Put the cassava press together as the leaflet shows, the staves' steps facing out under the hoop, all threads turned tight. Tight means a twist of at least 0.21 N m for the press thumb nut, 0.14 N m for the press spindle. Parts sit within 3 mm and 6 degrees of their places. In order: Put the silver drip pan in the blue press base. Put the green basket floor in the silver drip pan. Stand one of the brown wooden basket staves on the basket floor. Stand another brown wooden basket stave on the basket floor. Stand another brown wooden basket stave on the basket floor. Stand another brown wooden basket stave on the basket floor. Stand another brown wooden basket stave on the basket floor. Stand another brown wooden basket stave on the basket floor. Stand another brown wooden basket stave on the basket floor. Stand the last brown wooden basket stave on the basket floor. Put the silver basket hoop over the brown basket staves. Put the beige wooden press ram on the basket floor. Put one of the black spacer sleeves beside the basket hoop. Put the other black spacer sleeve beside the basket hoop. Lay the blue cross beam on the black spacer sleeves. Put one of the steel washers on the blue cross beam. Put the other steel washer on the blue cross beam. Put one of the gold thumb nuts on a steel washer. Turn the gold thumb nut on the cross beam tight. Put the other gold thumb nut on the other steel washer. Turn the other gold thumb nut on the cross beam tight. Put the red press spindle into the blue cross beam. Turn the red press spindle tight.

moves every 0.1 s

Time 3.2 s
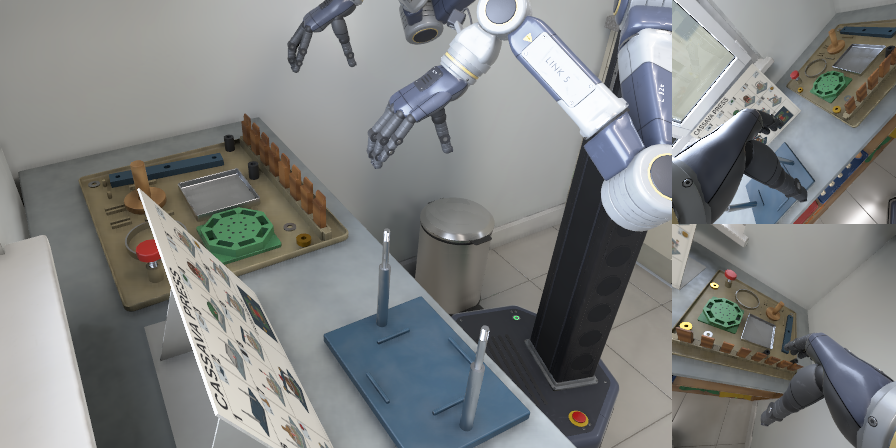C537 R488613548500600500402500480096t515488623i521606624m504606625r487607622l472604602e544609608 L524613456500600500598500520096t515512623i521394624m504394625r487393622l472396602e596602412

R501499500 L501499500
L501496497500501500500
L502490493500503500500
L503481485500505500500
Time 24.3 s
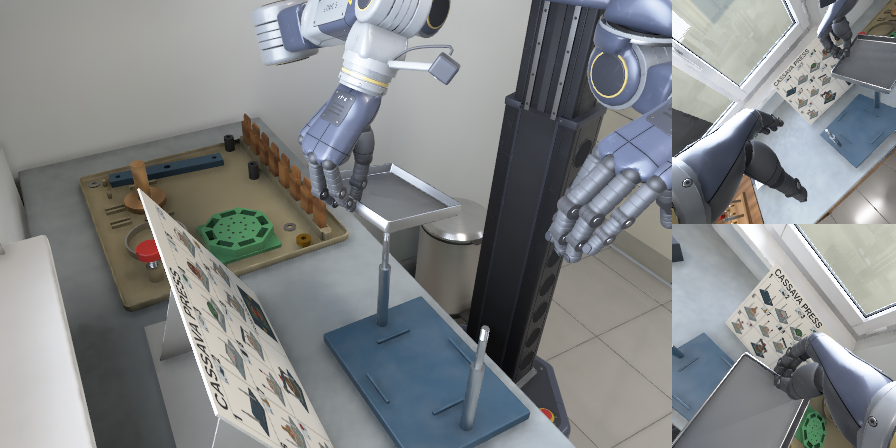C537 R501604407513599511424517438000t515539625i523553625m506553625r490543555l478542550e476576485 L561583365500600500597500523096t515512623i521394624m504394625r487393622l472396602e636586390

R530517457499517500500e543498460
R524534466499513500500
R517547476499509500500
R508556488500506500500
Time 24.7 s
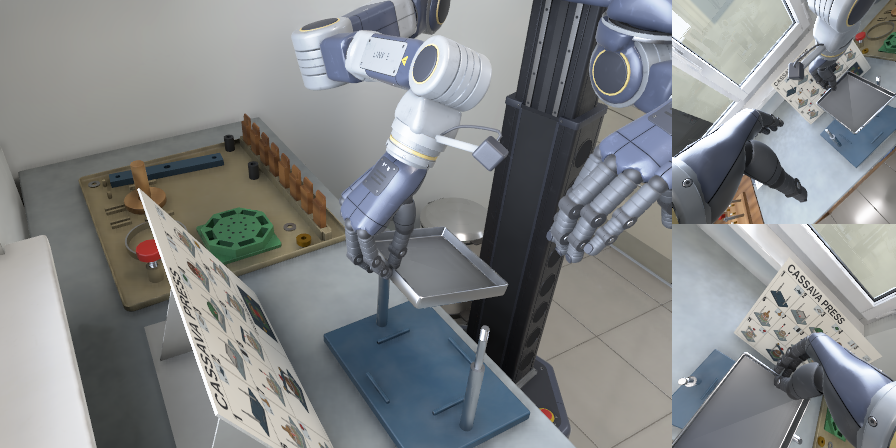C537 R512620392514599508414516452000t515539624i523553625m506553625r490543555l478542550e492580471 L562583365500600500597500523096t515512623i521394624m504394625r487393622l472396602e636586390

R501559497e505531499
R499560502t500519492i499495498
R500557503
R500548502
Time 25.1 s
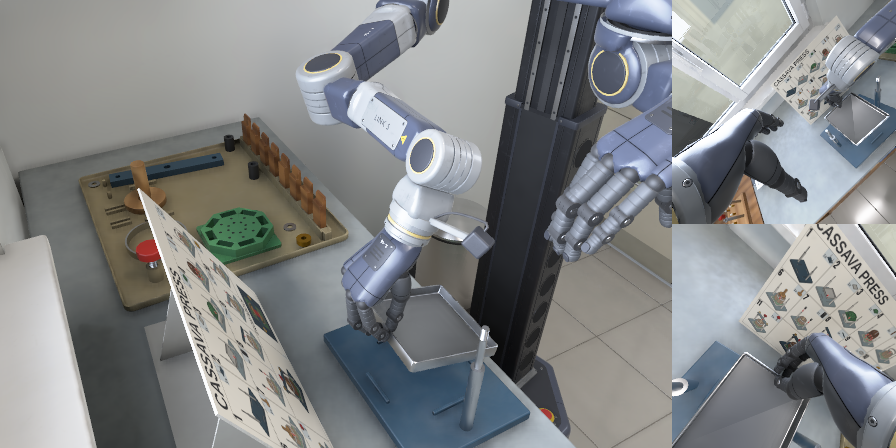C537 R511647392514599508413516453000t515539624i523553625m506553625r490543555l478542550e493593472 L561583365500600500597500523096t515512623i521394624m504394625r487393622l472396602e636586390

R500538501
R500528502
R500519502
R500509502
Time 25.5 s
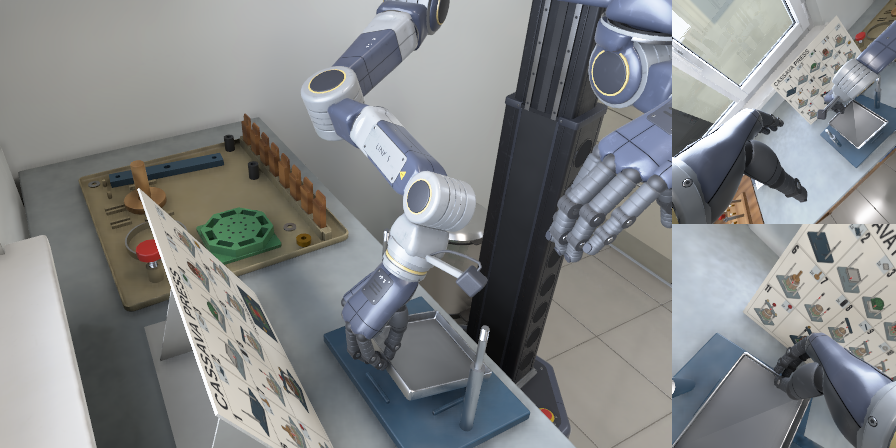C537 R511658392514599508413516453000t515539624i523553625m506553625r490543555l478542550e495601473 L562583365500600500597500523096t515512623i521394624m504394625r487393622l472396602e636586390

hold
hold
R500498502500500499500
hold
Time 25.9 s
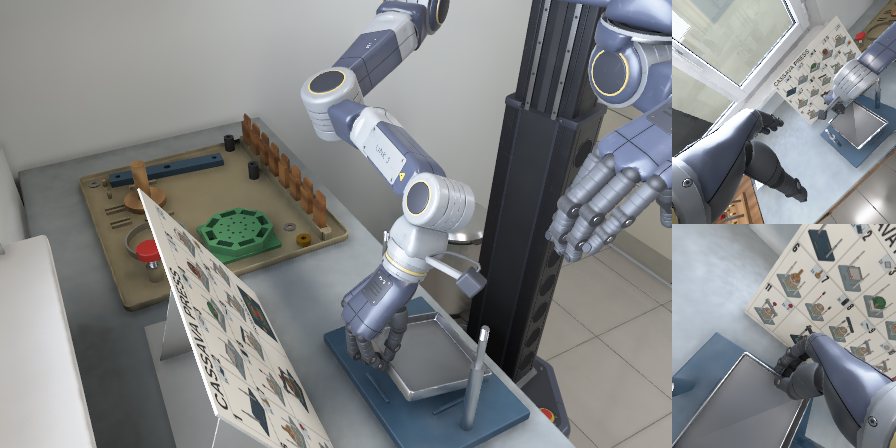C537 R511658392515599508413517453000t515539624i523553625m506553625r490543555l478542550e495601473 L561583365500600500597500523096t515512623i521394624m504394625r487393622l472396602e636586390

hold
hold
hold
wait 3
R500501503500499499500
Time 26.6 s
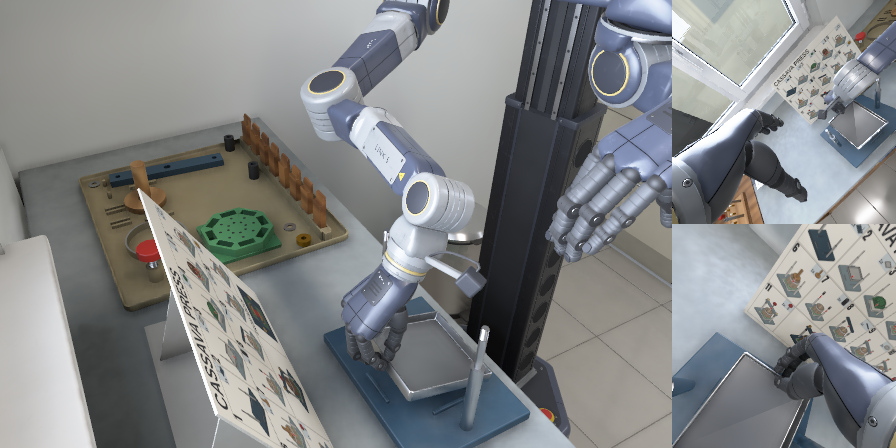C537 R511658392515599508413517453000t515539624i523553625m506553625r490543555l478542550e495601473 L561583365500600500597500523096t515512623i521394624m504394625r487393622l472396602e636586390

R500503504500498499500
R499505504500497500500
R499506503
R500509502500499500500
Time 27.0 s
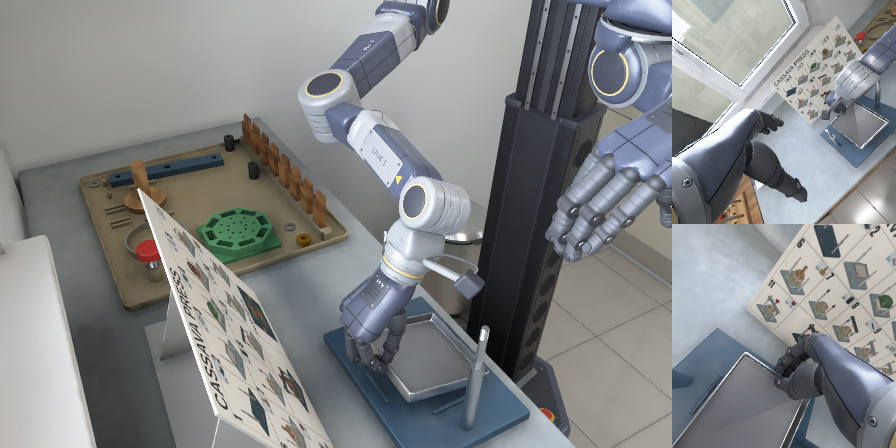C537 R511661393514599509415517450000t515539624i523553625m506553625r490543555l478542550e494603474 L561583365500600500597500523096t515512623i521394624m504394625r487393622l472396602e636586390

R501512501
R501513501e504503499
R500513502e503502499
R499511502
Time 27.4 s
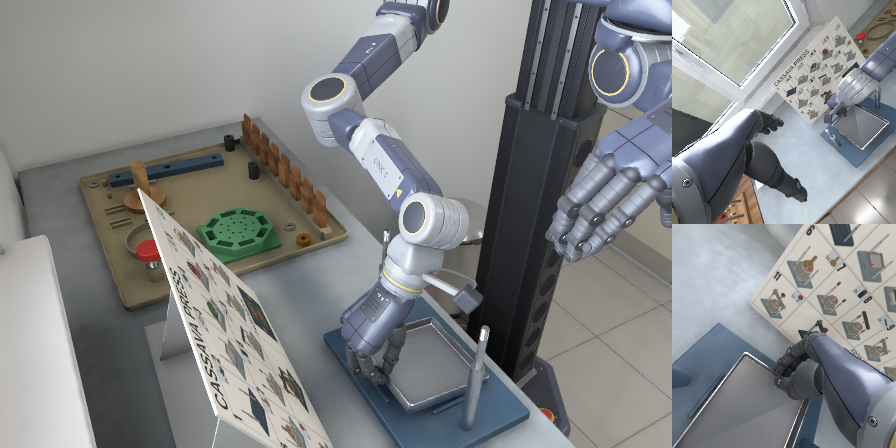C537 R511667393514599509415517450000t515540624i523554625m506553625r490543555l478542550e495604474 L561583365500600500597500523096t515512623i521394624m504394625r487393622l472396602e636586390

R500509502
hold
R500501502
R500499502
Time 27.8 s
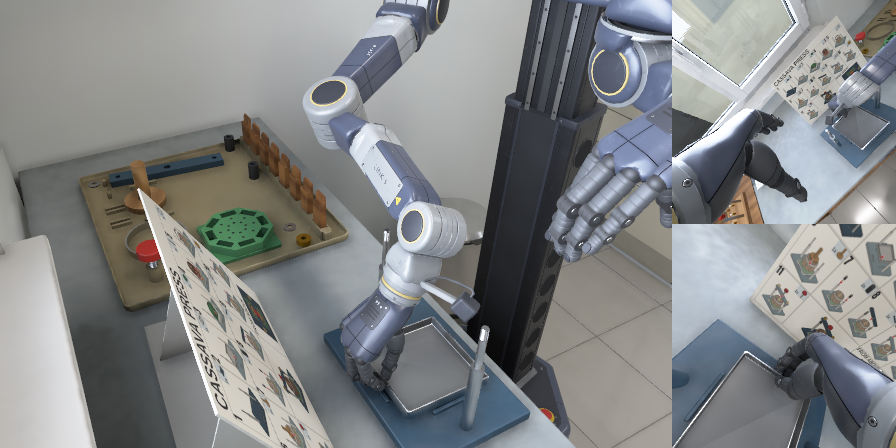C537 R511670393514599509415517450000t515540624i523554625m506553625r490543555l478542550e495606475 L561583365500600500597500523096t515512623i521394624m504394625r487393622l472396602e636586390

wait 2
Rt500509497i500497499m500496498
Rt500501500i500499500m500499500
Rt500499500i500502500m500501500
Rt500498500i500503500m500503500
Rt500497500i500504500m500504500
Rt500495500i500505500m500506500r500499502l500499501
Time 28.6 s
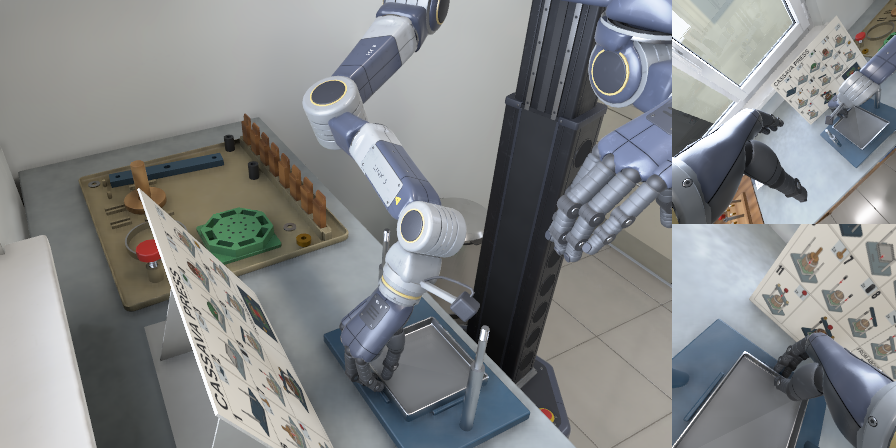C537 R511670393515599509415517450005t515537624i524557625m506557625r490543555l478542550e495606475 L561583365500600500597500523096t515512623i521394624m504394625r487393622l472396602e636586390

Rr500498506l501498505
R500500501t500497500r500499504l500499504
Rr500497504l501498504
Rr500499505l501499504
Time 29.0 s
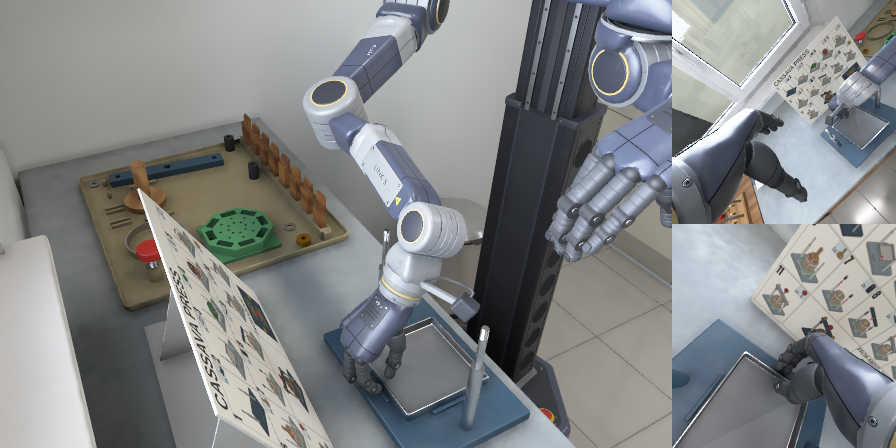C537 R511670393515599509415517450013t515533624i524561625m506561625r490541560l478540555e495606475 L561583365500600500597500523096t515512623i521394624m504394625r487393622l472396602e636586390

Rr500499505l501499504
Rt500499500
Rr500500502
Rl500500501
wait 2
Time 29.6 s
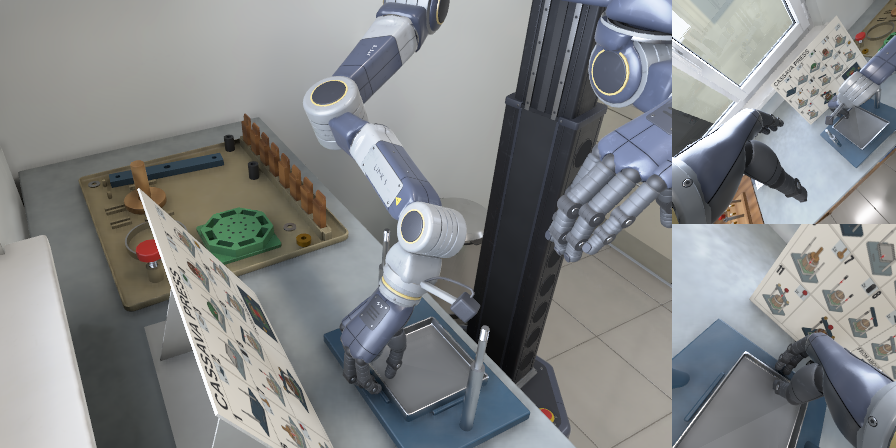C537 R511670393515599509415517450014t515532624i524561625m506561625r490540566l479539559e495606475 L561583365500600500597500523096t515512623i521394624m504394625r487393622l472396602e636586390

R500494502
R500489502
R500487501
R500489501
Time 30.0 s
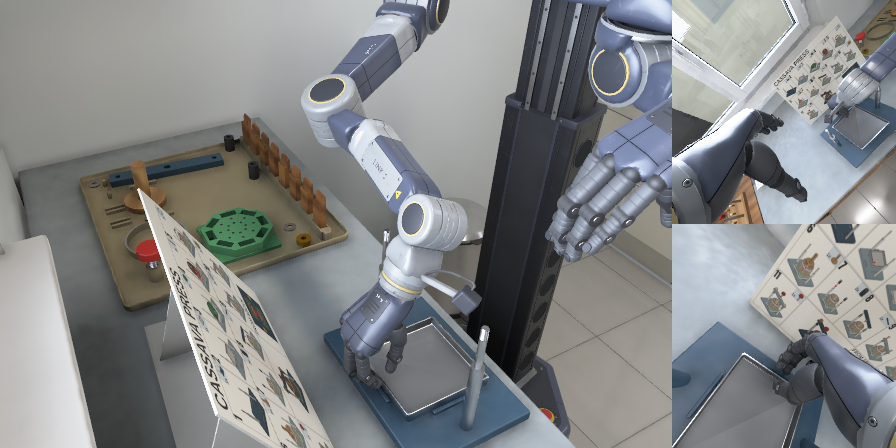C537 R511666393515599509415517450014t515532624i524561625m506561625r490540566l479539560e495604475 L561583365500600500597500523096t515512623i521394624m504394625r487393622l472396602e636586390

R500493501
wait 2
R500499502
hold
Ri500501500
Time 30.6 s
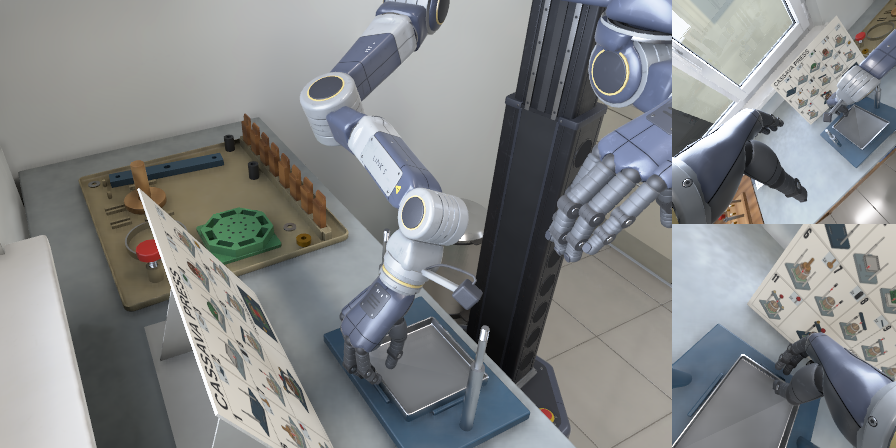C537 R511665393515599509415517450014t515532624i524561625m506561625r490540566l479539560e494604475 L561583365500600500597500523096t515512623i521394624m504394625r487393622l472396602e636586390

Rt500492502i501511502m501505501r500500501
Rt498470502i501535499m501523501r499502514l500499505
Rt498450495i499554490m500547495r497525542l499507529
Rt500445483i498552482m498557485r496565545l495541545
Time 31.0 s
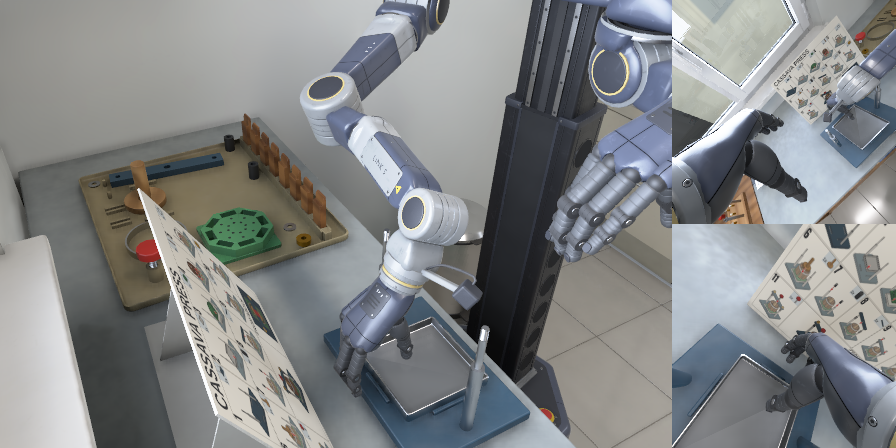C537 R511665393515599509415517450092t513494624i524606621m506596625r488551598l479540580e494604475 L561583365500600500597500523096t515512623i521394624m504394625r487393622l472396602e636586390

Rt501461481i496532485m497540485r498587520l489578523
Rt500480486i497516489r500565496l489576495
Rt501493494m499510493l496545478
Rt501497497m500506496r501508495l501514488
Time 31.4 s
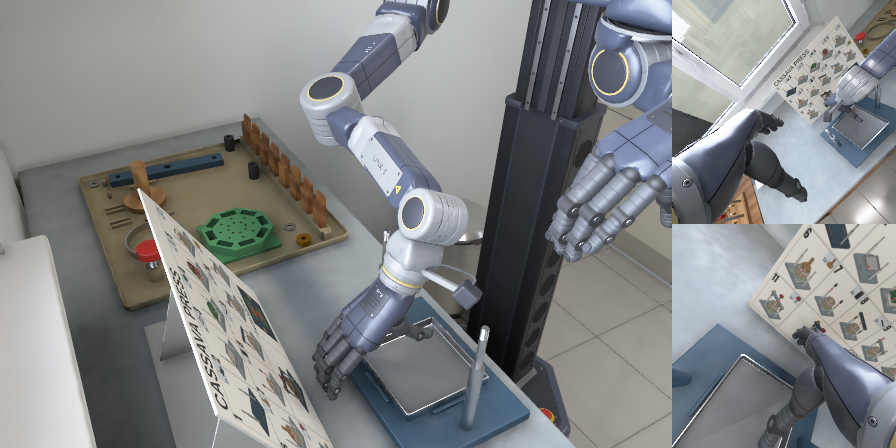C537 R511665393515599509415517450096t514465608i521629608m504627611r487628607l468620589e494604475 L561583365500600500597500523096t515512623i521394624m504394625r487393622l472396602e636586390

R500498502t501503502i500496503m500499501r500498502l503502498
R501491505i500497502m500498502r500497503l502499502
R502483509500499501500t500502502i500497503m500497503
R504471515500498501500t500502501m500499500
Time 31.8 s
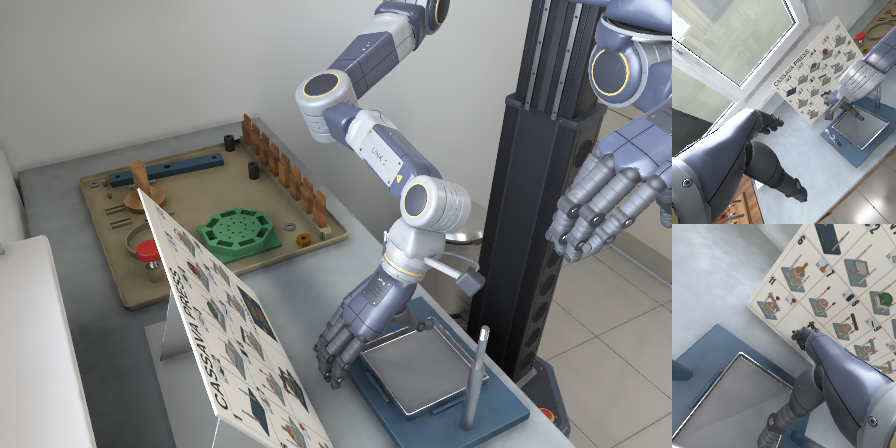C537 R512660395514599509415516449096t515467610i521627610m504627611r487627608l471621588e492603475 L561583365500600500597500523096t515512623i521394624m504394625r487393622l472396602e636586390

R504460522500497500500t500507505i500496503m500498501e481485508
R503452529500496500500t500501500i500499501m500499501e477482511
R500451535500495501500t500503502i500497502m500498502e475483515
R492456541500493501500t500497498i500501499m500501500e471487523
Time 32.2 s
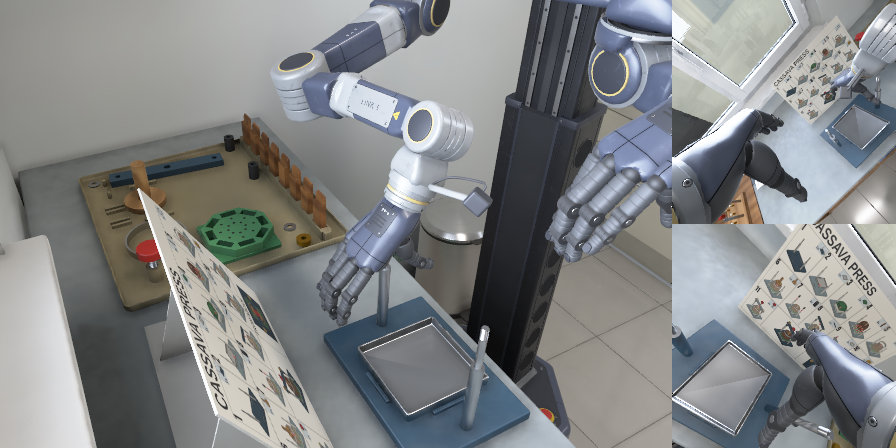C537 R512639408512599508419514443096t515470612i521624612m504625613r487627609l471621588e482596481 L561583365500600500597500523096t515512623i521394624m504394625r487393622l472396602e636586390

R484464547499491501500e467491533
R477477551499490501500m500501499e465496543
R471488554500489502500
R467495554500488502500
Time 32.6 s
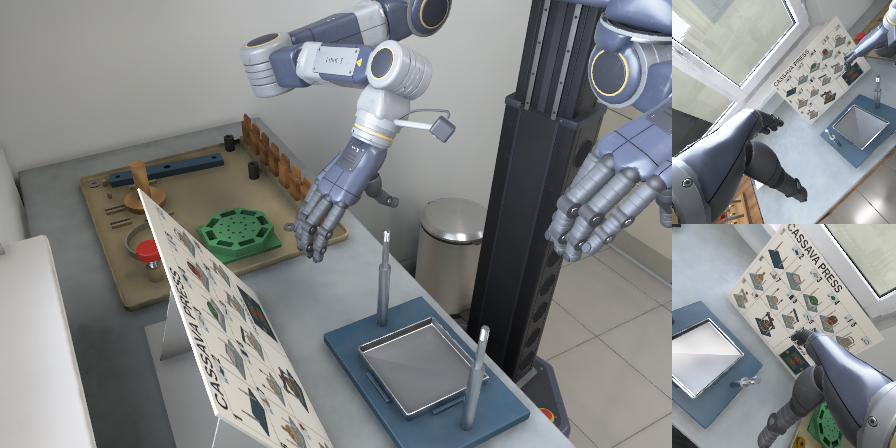C537 R501631430508599508428511431096t515468610i521625611m504626612r487627609l471621588e467595499 L561583365500600500597500523096t515512623i521394624m504394625r487393622l472396602e636586390

R466499553499488501500e475509569
R465501553498488501500e483509575
R465504552499488501500e492511578
R464509550499489501500e502513582
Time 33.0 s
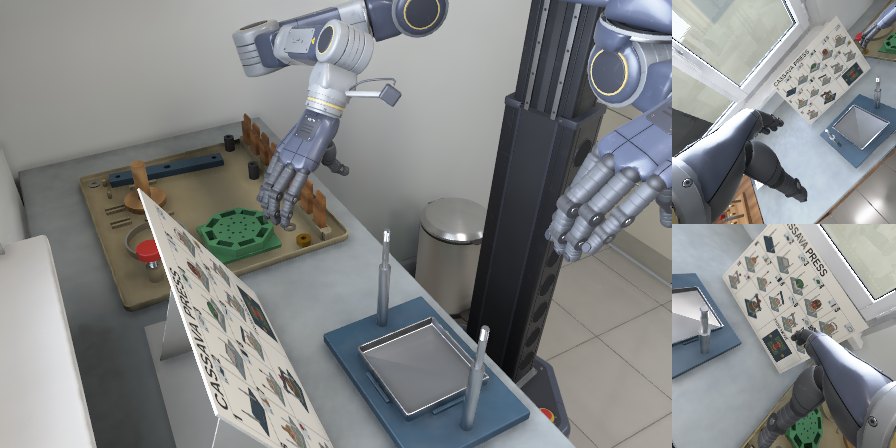C537 R485632452504600506442507419096t515468610i521625611m504626612r487627609l471621588e459599532 L561583365500600500597500523096t515512623i521394624m504394625r487393622l472396602e636586390

R462514547498489501500e514516581
R462520544498489501500e525519576
R461525540498490502500e531517566
R460530536498491502500e533514554
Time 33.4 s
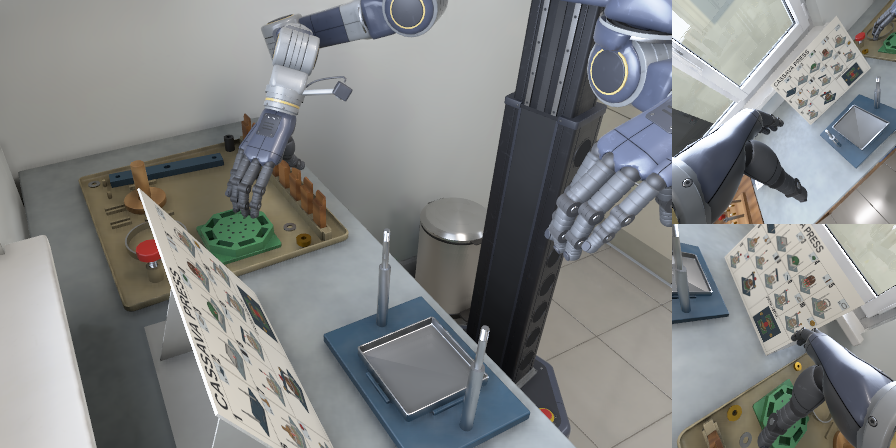C537 R470640468502600503454504411096t515468610i521625611m504626612r487627609l471621589e469607565 L561582366500600500597500523096t515512623i521394624m504394625r487393622l472396602e636586390

R461534534498491501500e533513542
R462536533499491501500e530511532
R463535531499492501500e524509522
R469531526498493501500e517507513
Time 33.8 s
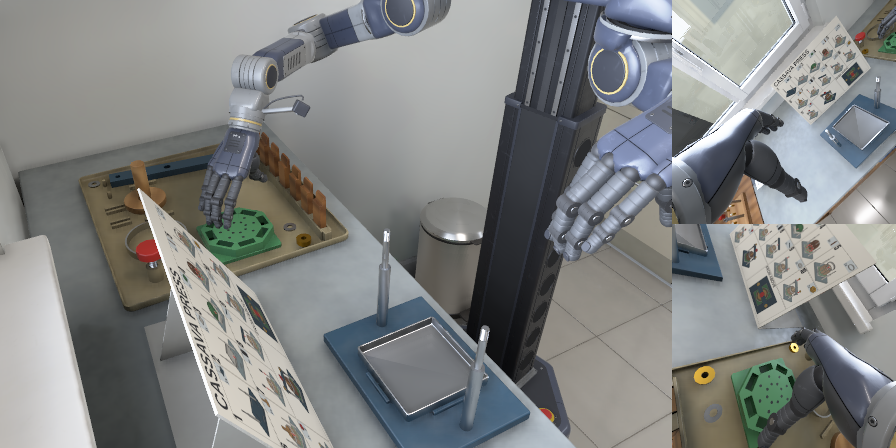C537 R451657483501600501467501406096t515468610i521625611m504626612r487627609l471621589e482612581 L561583366500600500597500523096t515512623i521394624m504394625r487393622l472396602e636586390

R477527519498495501500
R488522511500497501500
R496517505
R500510501
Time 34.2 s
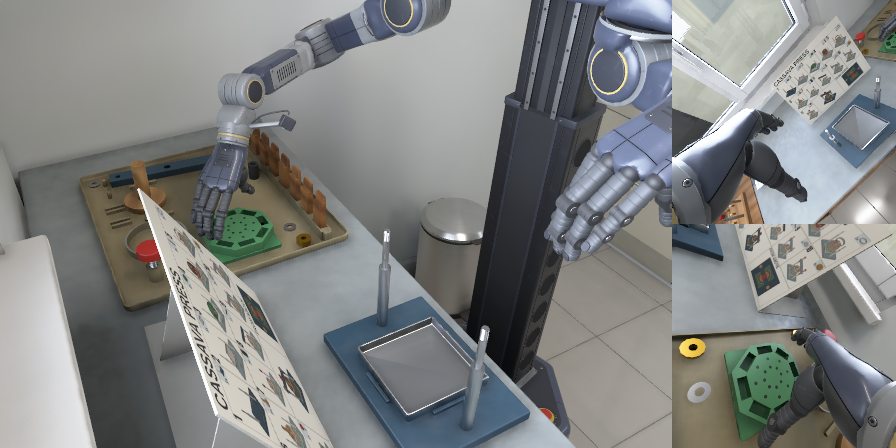C537 R446666487500600500471500404096t515468610i521625611m504626612r487627609l471621589e485615582 L561583366500600500597500523096t515512623i521394624m504394625r487393622l472396602e636586390

hold
hold
hold
R500499501
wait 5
R501500500
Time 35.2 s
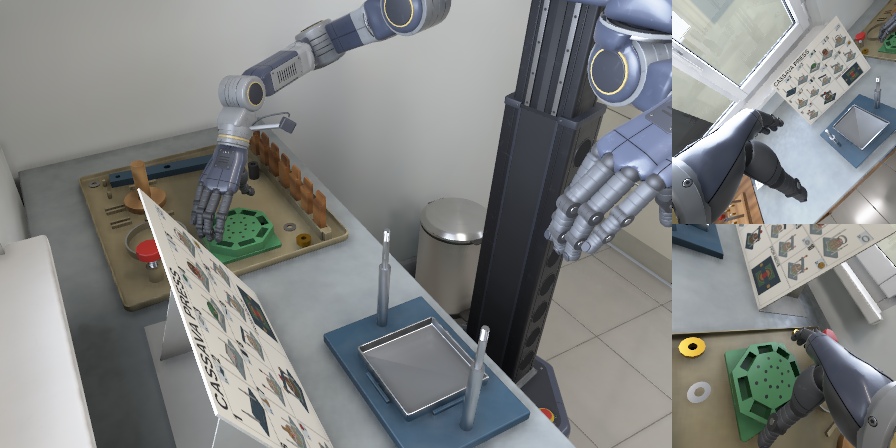C537 R446667487500600500471500404096t515468610i521625611m504626612r487627609l471621589e486615582 L561583366500600500597500523096t515512623i521394624m504394625r487393622l472396602e636586390

hold
hold
hold
R501506500499500500500
R502513499t500502502i500497503m500496503r500495504l501496504
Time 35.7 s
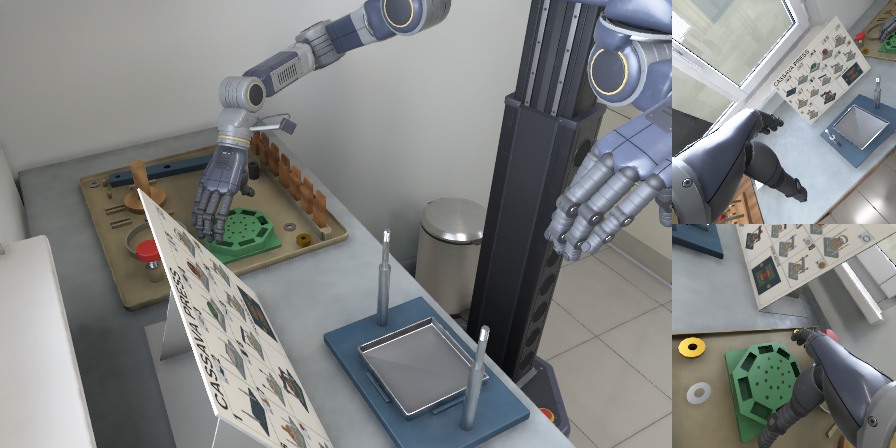C537 R446668487500600500471500404096t515468610i521625611m504626612r487627609l471621589e486616582 L561583366500600500597500523096t515512623i521394624m504394625r487393622l472396602e636586390

R502517499t500504503i500496504m500496504r500494504l501495505
R501516500t500504503i500495504m500496504r500494504l501495505
R500509501t500503502i500494504m500495503r500495504l500495505
Rt500502502i501494504m500494504r500496503l500495504
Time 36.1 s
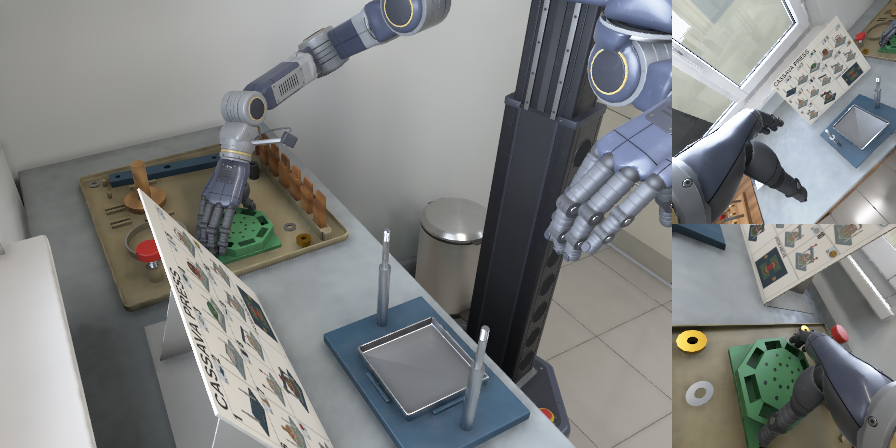C537 R446674486500600500471500404096t515472613i521620615m504621616r487620614l472614595e488619581 L561583366500600500597500523096t515512623i521394624m504394625r487393622l472396602e636586390

R501500501t500497498i501495503r500495503l500495504
Ri501500500m500496503r500494503l500496503
Rt500503502i500498501m500499500r500495503l500499501
Rt500511506i500495502m500498500r500499500
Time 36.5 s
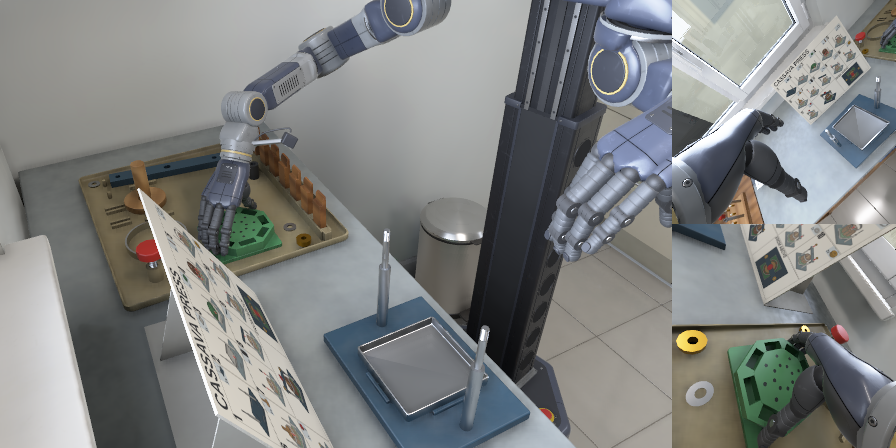C537 R446674486500600500471500404096t515469612i521617617m504616620r487615617l472609599e488619581 L561583365500600500597500523096t515512623i521394624m504394625r487393622l472396602e636586390

Rt500518508i499491504m500497500r500498501
Rt500517507i499489504m500494501r500496502
R500499500t499513505i499487505m500492502r501494502
R501492500t498512504i500486505r501492503
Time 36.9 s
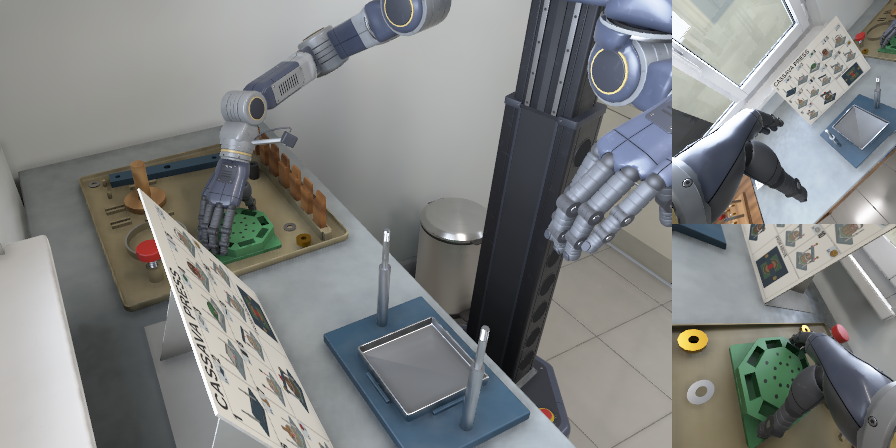C537 R446674487500600500471500404096t517476617i521618617m504618619r487617616l472609599e487619581 L561582366500600500597500523096t515512623i521394624m504394625r487393622l472396602e636586390

R502483498t497511504e495492503
R507470493t496511504
R514460486
R521454479t495511504m501492502
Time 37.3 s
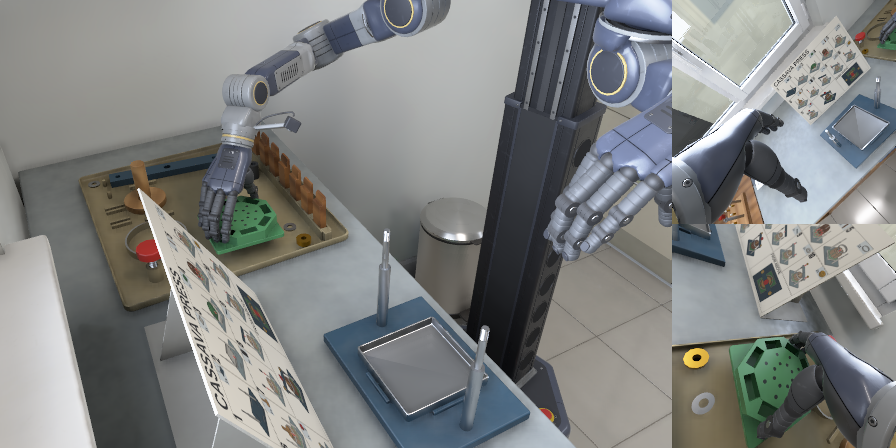C537 R449663483500600500471500404096t516476617i521617617m504617619r487616616l472609599e484615581 L561582366500600500597500523096t515512623i521394624m504394625r487393622l472396602e636586390

R525452474e477482487
R526451473e473479482
R526451473e471477477
R526452473t496510503i500487505e471476473
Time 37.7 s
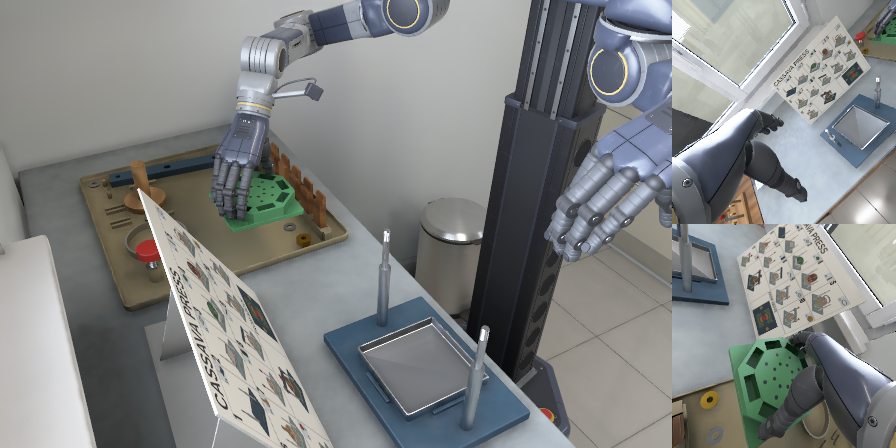C537 R460642471500600500471500404096t515475617i521617617m504617619r487616616l472609599e473606573 L561583365500600500597500523096t515512623i521394624m504394625r487393622l472396602e636586390

R527453473e472473468
R529456471500499500500e473472462
R532460467e475473454
R535468463t496508502r501491503e479474447
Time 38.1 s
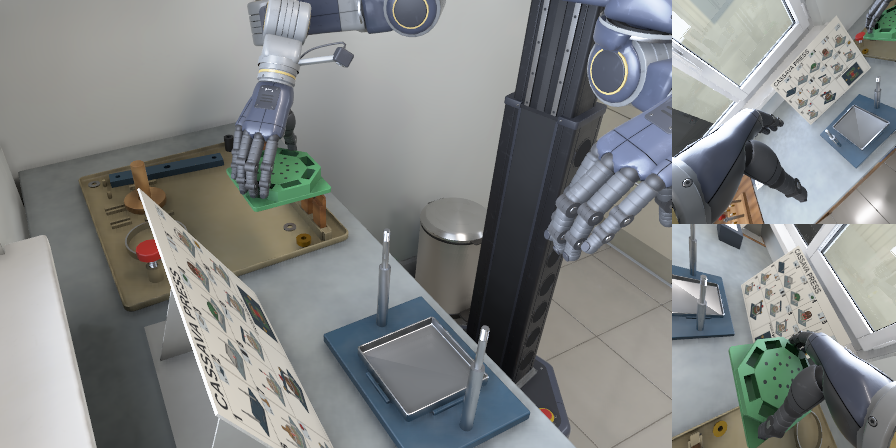C537 R473623458500600500472500404096t515476617i522617617m504617619r488616616l472609599e461594556 L561583366500600500597500523096t515512623i521394624m504394625r487393622l472396602e636586390

R538476460e484475443
R540485459e490479441
R541491458e497483438
R541495457e503488438
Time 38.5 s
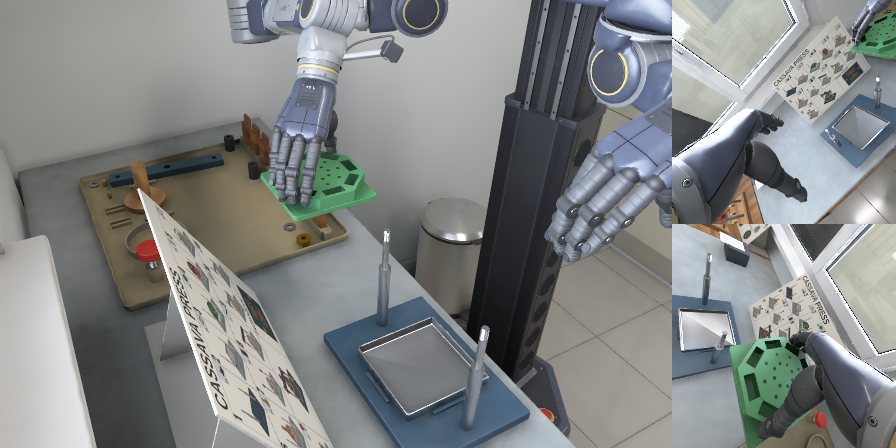C537 R490616439500600500472500404096t516476617i522617617m504617619r488616616l472609599e457584530 L561583365500600500597500523096t515512623i521394624m504394625r487393622l472396602e636586390

R541498457e510489438
R541499457i500485505m500491502e515491441
R541499458e520492444
R541502458e525495446
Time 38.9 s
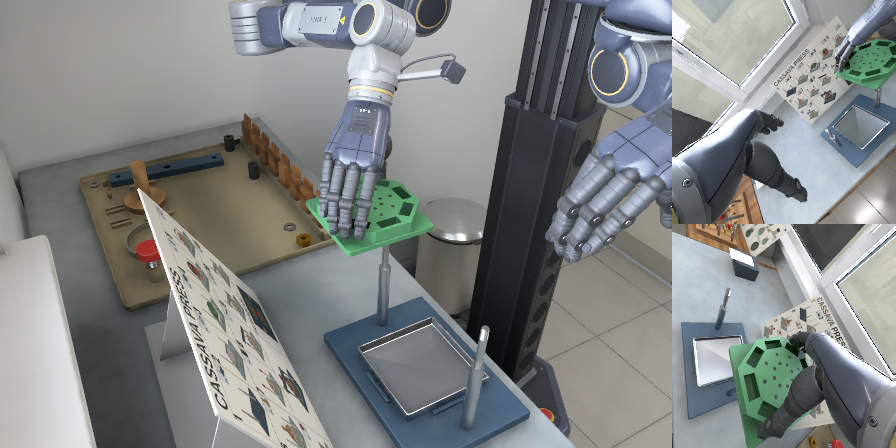C537 R508616420500600500472500404096t516476617i522617617m504617619r488616616l472609599e464580503 L561583365500600500597500523096t515512623i521394624m504394625r487393622l472396602e636586390

R540507459e527499452
R535520464e528508460
R528534470e524517471
R518547481e516525484
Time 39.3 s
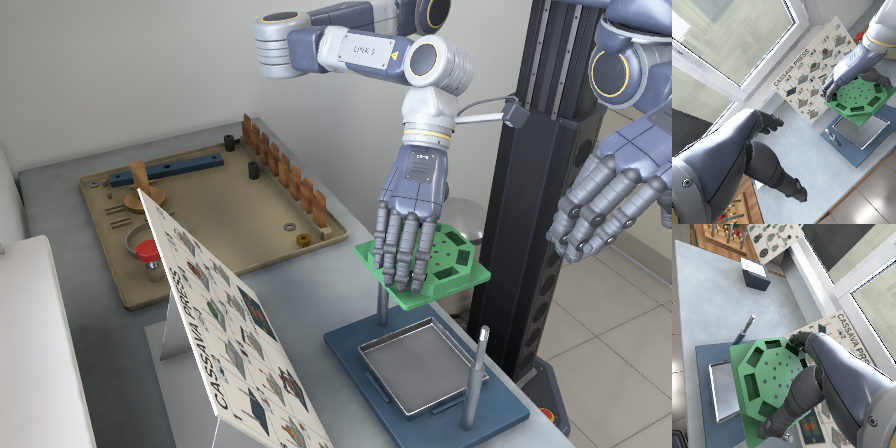C537 R524624403500600500472500404096t516476617i522617617m504617619r488616616l472609599e476582484 L562583365500600500597500523096t515512623i521394624m504394625r487393622l472396602e636586390

R509556492e509528494
R502560499e504531501
R499556501e503529504
R499548502e503524504
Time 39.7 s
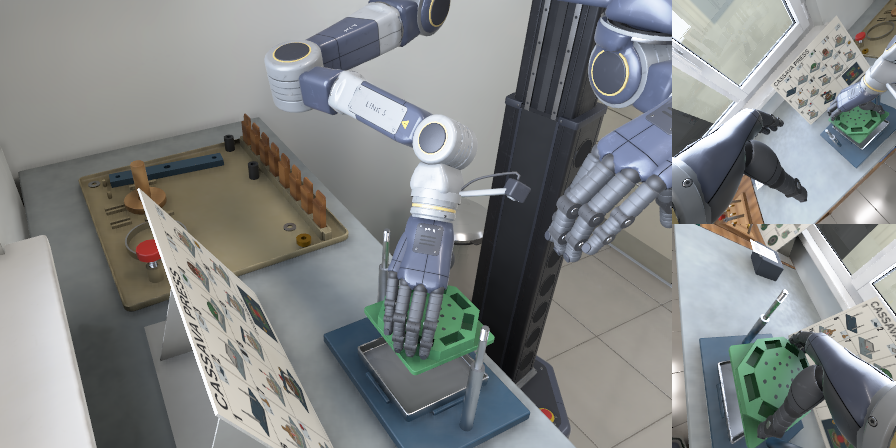C537 R527650400500600500472500404096t516476617i522617617m504617619r488616616l472609599e479595483 L561583365500600500597500523096t515512623i521394624m504394625r487393622l472396602e636586390

R500538502e504520503
R500528502e503515503
R500519502e502510502
R499509502e501505501
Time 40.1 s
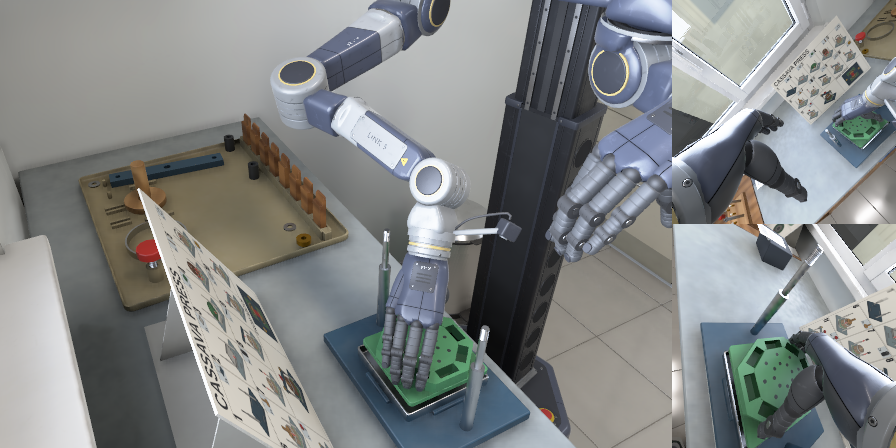C537 R527663400500600500472500404096t516476617i522617617m504617619r488616616l472609599e481601484 L562583365500600500597500523096t515512623i521394624m504394625r487393622l472396602e636586390

Re500501501
hold
hold
Ri500485506m501491503r501490504
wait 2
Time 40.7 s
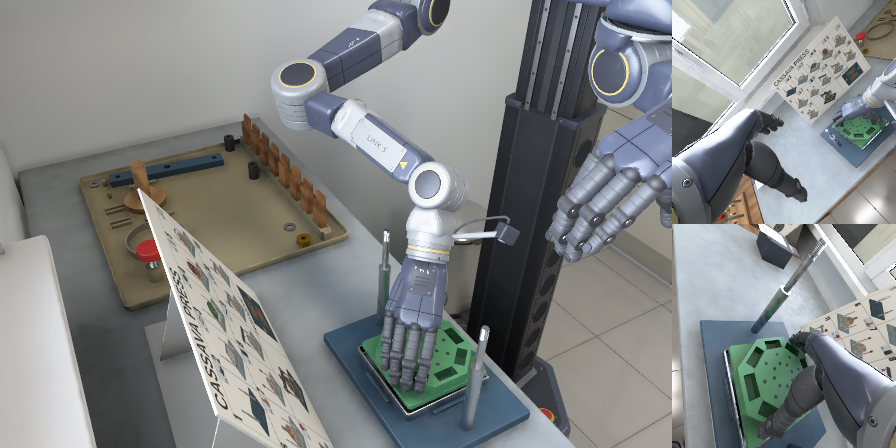C537 R527664400500600500472500404096t516476617i522617617m505617620r488616617l472609599e481602484 L561583365500600500597500523096t515512623i521394624m504394625r487393622l472396602e636586390

hold
Rr500489504
R500498502
hold
R500498502
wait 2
R499501502500499499500
R499503502
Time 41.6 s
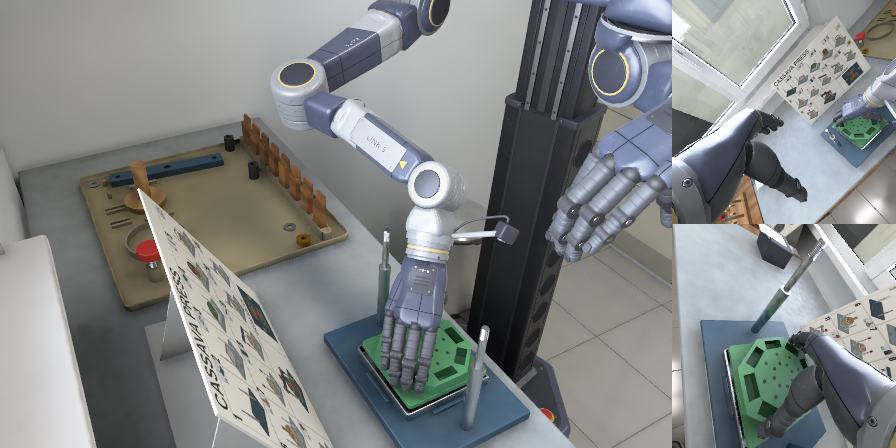C537 R527665400500600500472500404096t516476617i522617617m505617620r488616617l472609599e481602485 L561583365500600500597500523096t515512623i521394624m504394625r487393622l472396602e636586390

R499504502
R500505502
R500507502
R500507501
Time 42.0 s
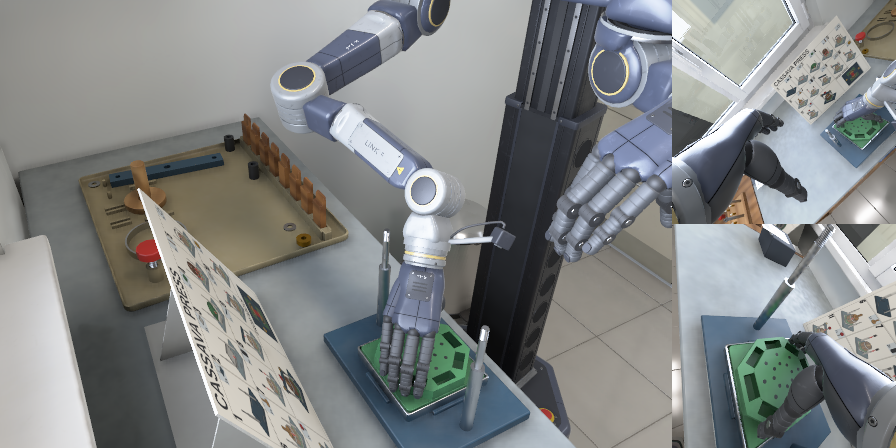C537 R526668401501600500473500404096t516476617i522617617m505617620r488616617l472609599e481604485 L561583365500600500597500523096t515512623i521394624m504394625r487393622l472396602e636586390

R500504501
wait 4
R500499501t497504502i500492503m500496501r501494502
Rt501500500i500500501m500500501r500500501
Rt501499499i500502499m500502499r500502499l500501499
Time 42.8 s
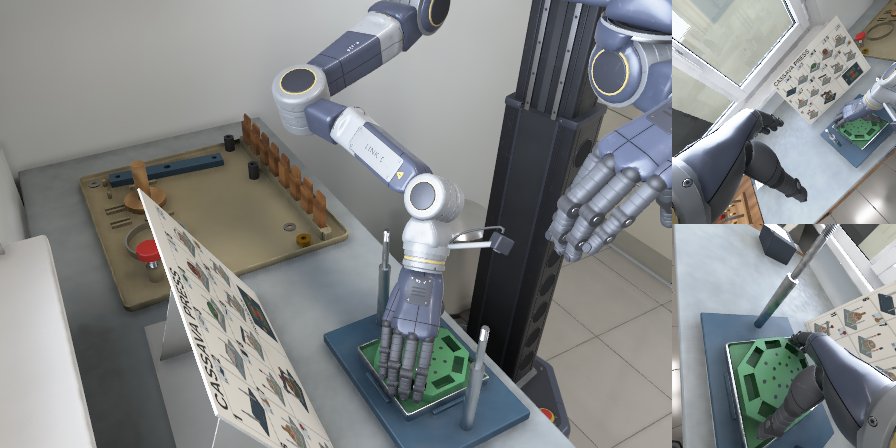C537 R526669401501600500472500404096t517475617i522619617m505618620r488618617l472609599e481605485 L561583365500600500597500523096t515512623i521394624m504394625r487393622l472396602e636586390

R501500502t500498498i500502498m500503498r500503498l500503498
Rt502496497i500503497m500503497r500503497l500504497
R500498501t499495496i500505495m500505495r500505495l500507494
R500491501t498496497r500506495l499509492
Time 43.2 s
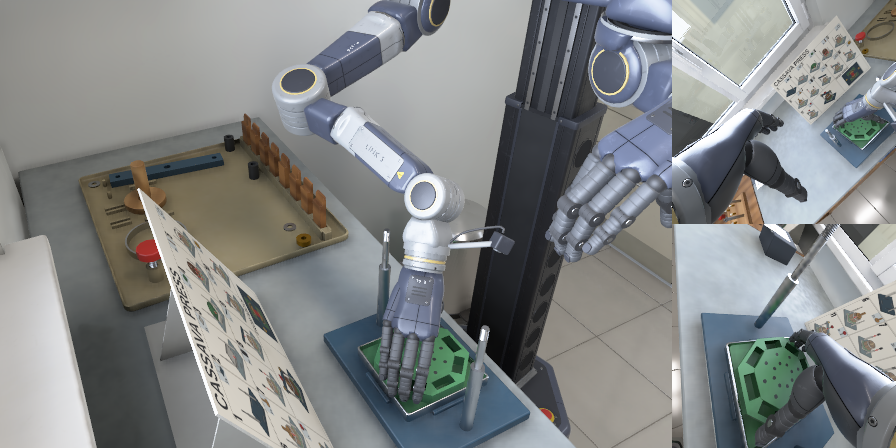C537 R526669401501600500472500404096t517470613i522623613m505623615r488622612l472614595e481605485 L561583365500600500597500523096t515512623i521394624m504394625r487393622l472396602e636586390

R500484502t497499499i499501499r500504496e496491499
R500481502e496489499
R499482502e497490499
R500489501
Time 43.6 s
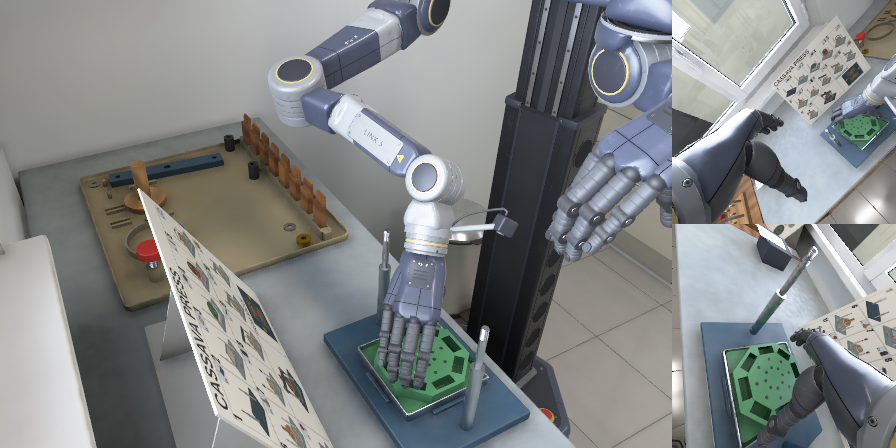C537 R526661401501600500472500404096t515470612i521623613m505624614r488625610l471620590e480601485 L561583365500600500597500523096t515512623i521394624m504394625r487393622l472396602e636586390

R500496501
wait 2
Rt500501500i500499501
Rt500504503i501495504m500497502r500490504l500499501
Rt500510507i502489508m501492506r500455506l501479514
